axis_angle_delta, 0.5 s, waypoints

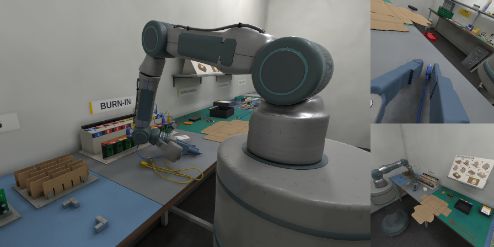R 406 -245 820, -68 -62 -39, -70 71 10, 22. Base. Camera -19 468 1177, 54 -80 -27, -83 -56 0

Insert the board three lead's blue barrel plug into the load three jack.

position: -0.6 -0.5 0.0; rotation: 0.06 0.12 -0.99 0.5; gripper: 2.2
base: 0.0 0.0 0.0
